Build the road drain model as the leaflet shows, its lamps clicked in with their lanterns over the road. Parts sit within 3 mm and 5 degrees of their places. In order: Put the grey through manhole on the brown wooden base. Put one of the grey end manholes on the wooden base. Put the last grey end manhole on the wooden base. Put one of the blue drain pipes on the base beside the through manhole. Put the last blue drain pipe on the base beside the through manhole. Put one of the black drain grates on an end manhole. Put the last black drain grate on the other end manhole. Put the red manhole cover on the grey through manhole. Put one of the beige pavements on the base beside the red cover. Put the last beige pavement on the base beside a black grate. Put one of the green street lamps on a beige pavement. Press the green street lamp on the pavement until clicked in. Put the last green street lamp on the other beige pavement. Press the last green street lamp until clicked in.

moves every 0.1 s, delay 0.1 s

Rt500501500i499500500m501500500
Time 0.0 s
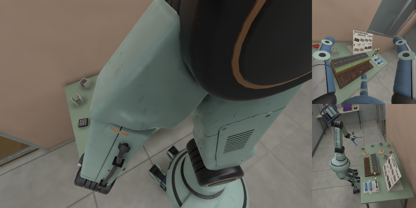C557 R480583319524507597596510475142t500418647i571541647m429541647e511507277

R496503502497503501500t500512500i490494500m510494500
R491507505492509503500
R487509507489512504500t500510499i491495499m509495499
R486510508488513504500t500507499i491495499m509495499
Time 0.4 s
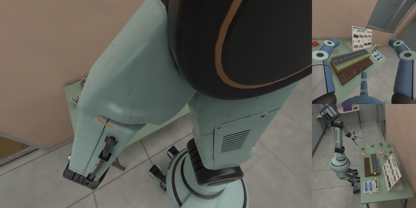C557 R477586321535518592593510463123t500430647i560535647m440535647e510508278

R486510508488513505500t500506500i490495500m510494500
R487510508489512506500t500505500i490494500m510494500
R487510508489512506500t500506500i489494500m511494500
R487510508489512507500t500507500i490494500m510494500
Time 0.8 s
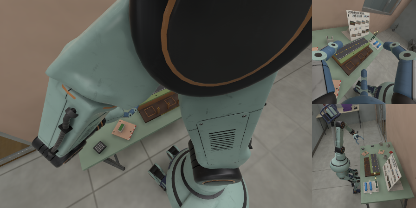C557 R472591324550536579583508444099t500438646i548528647m452528647e505510280

R487510508490512508500t500508500i496497500m504497500
R487510508491512508500t500509500i496497500m504498500
R487510508491513508500t500509500
R487511508491513509500t500501500i495497499m506497499
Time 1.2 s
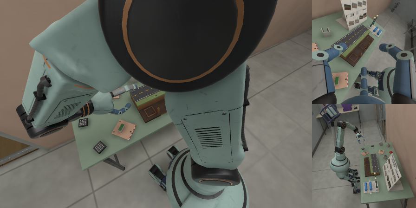C557 R466596327558553562569508428082t500449646i542524647m458524647e500512283

R488510509491512509500t500512499i480489496m520488496
R488510509492512510500t500506500i493496500m506496500
R488510508493512510500t500502500i505503501m494503501
R488510508493513511500
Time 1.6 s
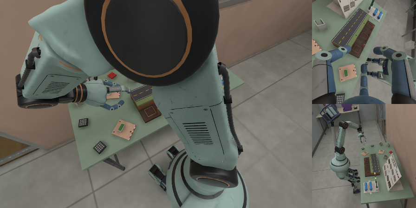C557 R460601331559568543553507415065t500456646i533519646m467519646e497514288

R488510508493512511500
R488511508494512511500
R488511508495513511500m499501500
R488511508495513512500
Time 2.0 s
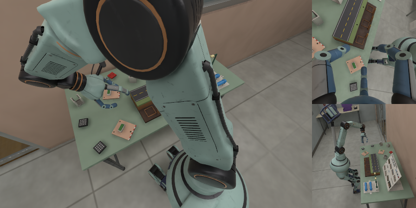C557 R456605333555579527537506407077t500454646i540523646m459523646e496516291

R489510509495513512500
R489510508496513512500
R489511508497512513500
R489511508497512513500
